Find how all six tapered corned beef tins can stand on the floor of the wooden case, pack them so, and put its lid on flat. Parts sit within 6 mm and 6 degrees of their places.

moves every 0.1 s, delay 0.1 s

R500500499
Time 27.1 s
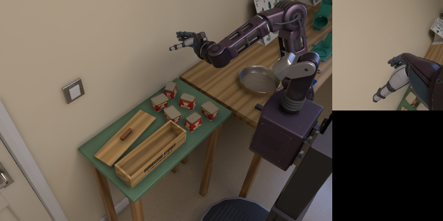C547 R508664489408528526528504596081t513490603i518589604m503590605r489590602l476588586e599631478

R500498499
R500493499e500493500
R499486499e499485500
R499479499e499478500
R500474499e501476500
R500470499e502476500
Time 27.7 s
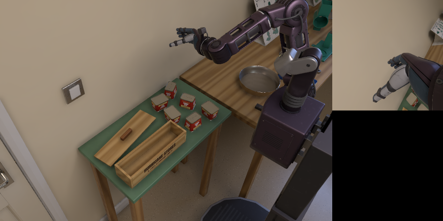C547 R508658489408528526528504596081t513490603i518589604m503590605r489590602l476588586e600624478

R500473498e501477500
R500476499e500477500
R500478499e500477500
R499477499e500477500
R499477499e500477500
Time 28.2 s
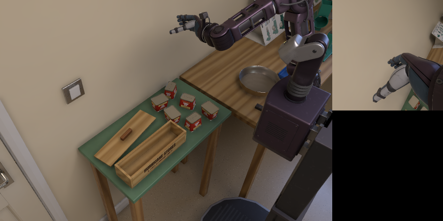C547 R508646489408528526528504596081t513490603i518589604m503590605r489590602l476588586e600614478

R500477499e500477500
R500478499e500477500
R500478498e500478500
R499478498e499478500
R499482499e498478500
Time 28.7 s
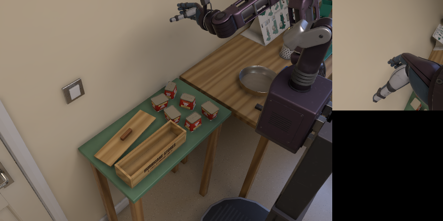C547 R508635489408528526528504596081t513490603i518589604m503590605r489590602l476588586e600603478

R500489499e498483500
R500496499
hold
hold
hold
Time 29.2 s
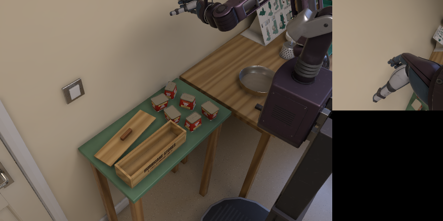C547 R508630489408528526528504596081t513490603i518589604m503590605r489590602l476588586e599596478

hold
B501502502
B506512510
B514526520
B520538529
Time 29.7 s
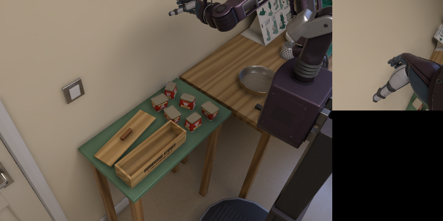C547 R506629487407528524526505596081t513490603i518589604m503590605r489590602l476588586e597596477

B522542533
B519538530
B514527521
B506511509
hold
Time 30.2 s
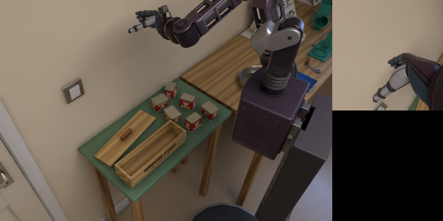C547 R475630465405529515517503599081t513490603i518589604m503590605r489590602l476588586e571596467

hold
hold
hold
hold
hold
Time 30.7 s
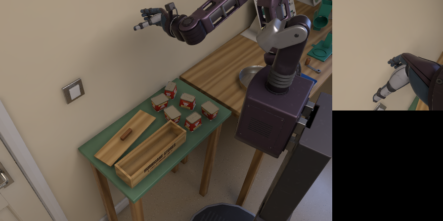C547 R479630467405528515516504599081t513490603i518589604m503590605r489590602l476588586e570596467

hold
hold
hold
hold
hold
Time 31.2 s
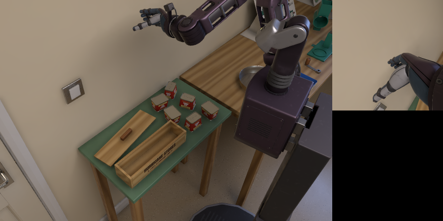C547 R479630467405528515516504599081t513490603i518589604m503590605r489590602l476588586e570596466

Ri499500500m500494500r500499500
Ri497500500m500472495r500483501l501493503
Ri496500500m501453477r501456489l503469505
Ri496500500m502456463r502447464l506449489
Rm502475466r502463455l505454465
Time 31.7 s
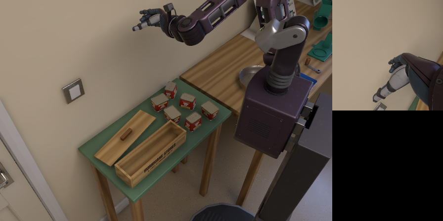C547 R479630467405528515516504599064t513490603i514589604m504544585r490547591l478556590e570596466

Rr501486467l504476460
Rm500498493r501499485l501496475
Rm500500495l500501491
Rr500501497l500501498
R499505501497500499500l500500499
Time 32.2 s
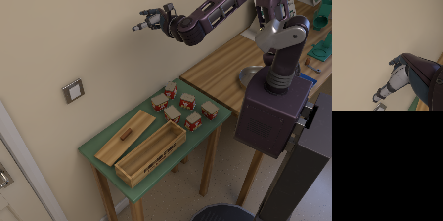C547 R479630467405528515516504599060t513489603i513588604m505537564r492534557l482533551e570596466

R497518504490499496500l500500499
R495536508479499493500e494509522
R495554511467499490500e492514531
R496570510455500488500e491522543
R500579504444502488500e490532553
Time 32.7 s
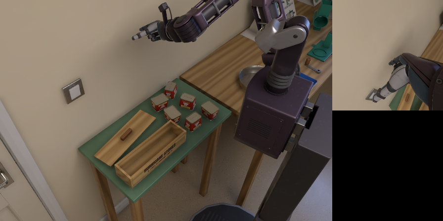C547 R477650470410543498518543588060t513489603i513588604m505537562r492534555l482533550e567602479

R503582497434507489500e492542559
R505577493428513491500e496552561
R504568494424521494500e501561561
R501558503423530496500e509567557
R499552518425540497500e516571551
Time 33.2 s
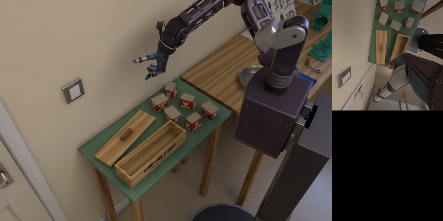C547 R478684468410534472537593497060t513489603i513588604m505537562r492534555l482533550e565621502

R500551538431548496500e525571543
R506556556439554495500e531570535
R516564569449556493500
R528569571460555491500
R539570567469551489500e537541511
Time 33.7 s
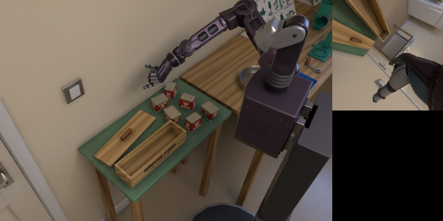C547 R481713495409534523488531406060t513489603i513588604m505537562r492534555l482533550e577655522

R544564556477545488500e533532506
R542553543485535489500
R533537528491524492500
R520520514495513495500
R507506503498505498500
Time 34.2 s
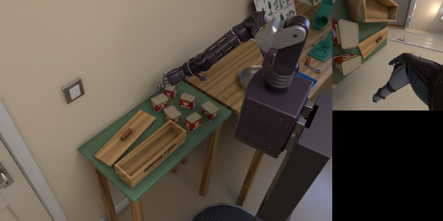C547 R501740519443560556435510424060t513489603i513588604m505537562r492534555l482533550e591670525

hold
R499499498
hold
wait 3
R500499497
hold
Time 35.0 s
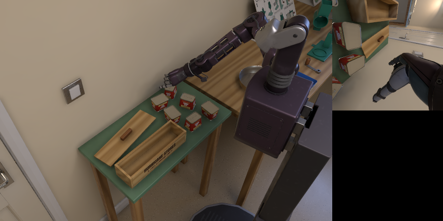C547 R502741520445561557434510426060t513489603i513588604m505537562r492534555l482533550e592670525

R500499498
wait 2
R501502508500503500500t500503501i500497501
R502505517499507499500t500505501i500496501
R502508524496515498500t500504501
R501508525493522497500i500498500
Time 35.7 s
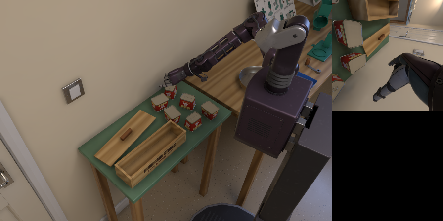C547 R503742523448562559431510429056t513492604i513585605m505537562r492534555l482533550e592671525

R500508524492526497500t500505501i500495500m500500499r500500499l500500499
R500507521492527497500t500501500i500503499m500500501r500499500l501500500e490504499
R501508519492527498500t500505501i500502500m500499500r500499500l501500500
R501509518492527499500t500508501i500499500m500500498r500500498l500500499
R500510518492527500500t500510502i500495501m500500497l500500498
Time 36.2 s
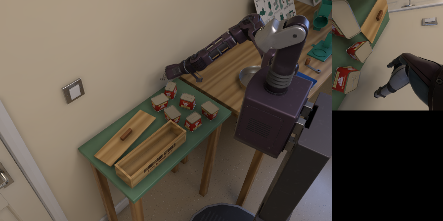C547 R504747535478572565407506463048t513496605i513578607m505537562r492533555l483533550e587672525

R500512517492527501500t500496499i500505498m500500501r500500501l500500501
R500515516492527502500r500500502
R500518514492527502500e482512495
R500523512492526503500e479516493
R500526509494523503500
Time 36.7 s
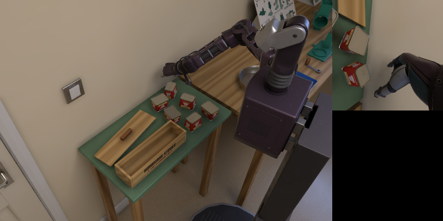C547 R505754544507582557400502508049t513496605i513580607m505536562r492534555l482533550e579678523

R500525506496515502500
R500520502
R501511500500501501500
hold
R500499498
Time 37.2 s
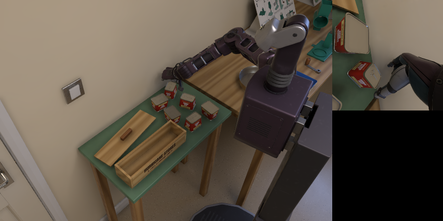C547 R505765547516586549405500530050t513495604i513580606m505536563r492534556l482533550e574685520

hold
hold
hold
R501506499t500506500i500501499
R501514500i500501499
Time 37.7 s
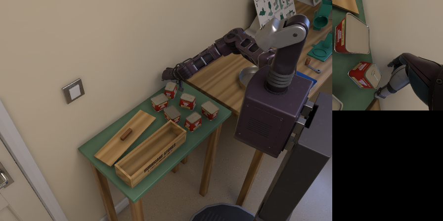C547 R505766547516586549405500530050t513495604i513580606m505536563r492534556l482533550e574685520

R501519500i500501499
R500519499t500505500i500502499
R500519499t500505500i500503498
R500519499t500505500i500503498
R501512499t500505500i500508498
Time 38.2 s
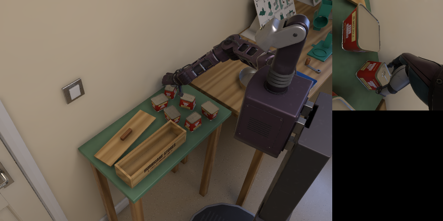C547 R505775547516586549405500530040t513504604i513577607m505536563r492534556l482533550e572691517

R501504498t500504500
Rt500504500
Rt500504500
hold
Rt500499500
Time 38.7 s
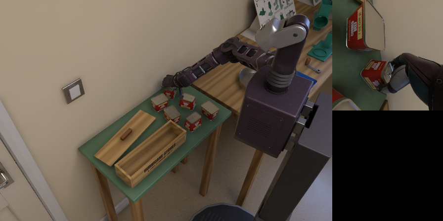C547 R505777547516586549405500530037t513509604i513583606m505536563r492534556l482533550e571694516

Rt500504500i500496501m500500499r500500499l500500499
Rt500512499i500488502m500500497r500500498l500500498
Rt501520497i500481502r500500497
Rt501518497i500483501m500500497l501500498
Rt502519496m500500497r500500498l501500498
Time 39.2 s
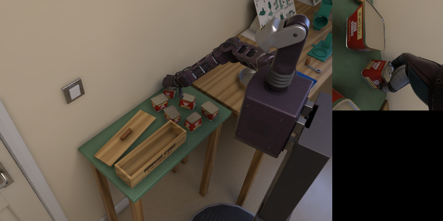C547 R505777547516586549405500530029t512513605i513572608m505536560r492534553l482533548e571694516

Ri500490500r500500498
Rt503521496m500500497r500500498l500500498
Rr500500498l500500498
hold
Rm500500498r500500498l500501498
hold
R501500499
Rm500501498r500501499l500501499
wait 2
R500491499e500491504
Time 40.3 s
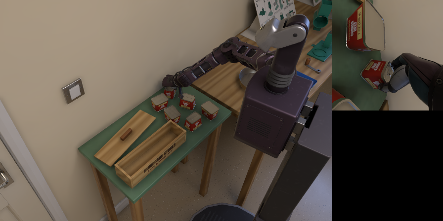C547 R505777547516586549405500530029t512512605i513571608m505537553r492534548l482535544e571694516

R500481499500499500500t504521496r500501499l500501499
R500467499501496500500
R500457496501494500500
R497452487501492500500
R493454475501490500500t500521496r499501499
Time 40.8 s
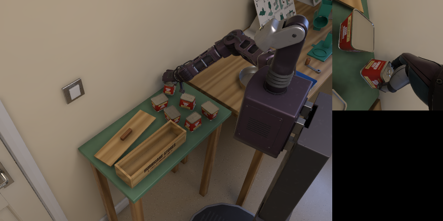C547 R505767547514585551403500526029t514512605i513571608m505537553r492535547l482536543e575686520

R488468460501488499500e502479504
R485483448501486499500e490491499
R483494442501486500500e485499496
R482497440501485500500e482504494
R483499440501484500500e480504493
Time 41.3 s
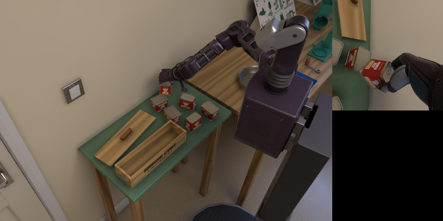C547 R499753528503584554400500505029t514512605i513571608m505537553r491536547l481536543e574678522

R484499441501483500500e479503492
R484499441501483500500e477504490
R484500441501483500500e475505488
R483500442501483501500e473504486
R483499441501482501500
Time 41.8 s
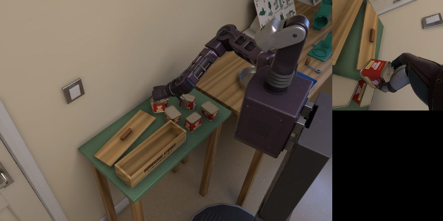C547 R489753495486583554404500474029t514512605i513571608m505537553r491536547l481536543e560681515

R483499442501483501500
R484499441501483500500
R484499441501484500500e470504477
R483498441501484501500e469503474
R483499441501485501500e469502471
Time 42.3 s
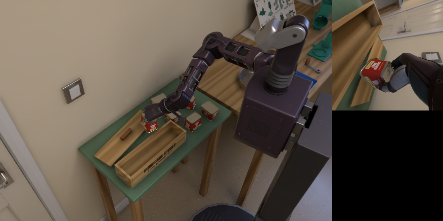C547 R481753469471582550414501449029t514512605i513571608m505537553r491536547l481536543e548683507

R483499442501486501500e471504469
R484499442501488501500e472504466
R484499444500490501500e475504466
R486499450500491500500
R488501457500493500500
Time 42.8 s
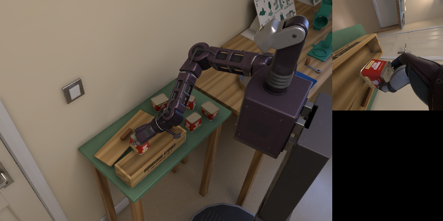C547 R472753441460581543427500431029t514512605i513571608m505537553r491536547l481536543e534685491

R492503469t499521496i501491500
R495505478
R498503489
hold
hold
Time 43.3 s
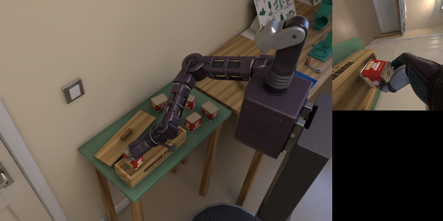C547 R468755426457581541432501427029t512513605i514571608m505537553r491536547l481536543e528688480

Rt502520496i500491500
hold
hold
R500502498501504502500e504514498
R500505498503507503500e506524494
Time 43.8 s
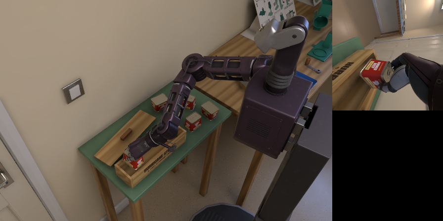C547 R468755426457581541432500427029t512512605i514571608m505537553r491536547l481536543e528688480

R502507497502506502500e506525493
R503507496e505517496
R503508497500501500500e505514498
R502510499500500499500e506514498
R500514500498500498500e508517498
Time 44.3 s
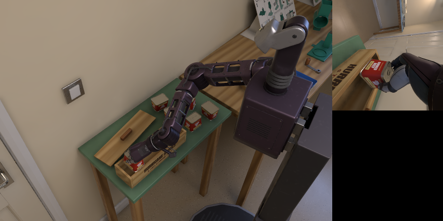C547 R468759426458579545427500432029t512512605i514571608m505537553r491536547l481536543e531698478

R498519501497500497500e510520498
R498524502496500496500t503520496e512523496
R499526501496500496500e512523494
R500524500e510519493
R500519499e509517493
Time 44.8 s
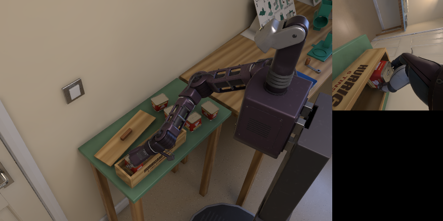C547 R467769426463583541427501432029t514512605i514571608m505537553r491536547l481536543e536708476

R500511499e507513495
R501506499e506510497
R501502499
hold
hold
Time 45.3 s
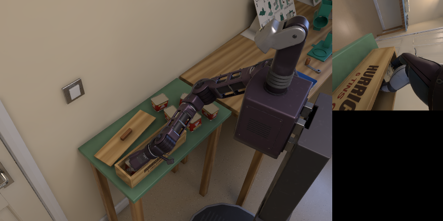C547 R467775426464584541427501432029t513512605i513571608m505537553r491536547l481536543e539714474

R501501499t501510498i500496500
Rt501500500i500501500
R501501500t500498500i500502500
R500501500t501496500i500504499
Rt500488500i500507499m500499502r500500501l500500501
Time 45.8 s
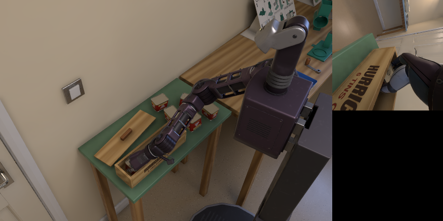C547 R468775426464584541427501432032t513510605i513573608m505537553r491536547l481536543e539714474

R500498499t500485499i500513497m500500505r500498505l500498504
R501489500500501500500i499514496m500500506r500499504l500499503
R501479502500503500500t500495499m500500505r500498504l501498504
R502470510499508499500t500499500i500503499m500500505r500499504
R504467520499513499500i500499500l500500501
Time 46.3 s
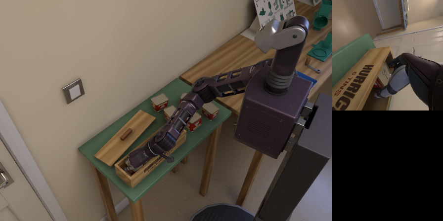C547 R468769428466584542423501436052t513496604i513584605m505537560r491534552l482533547e539712477

R509474536498519499500i500498500r500501503l500500501
R512485548498524499500m500500501r500500502l500500501e513497525
R512494553497526499500e515499523
R511498552497527499500l500500501
R512500549497528499500
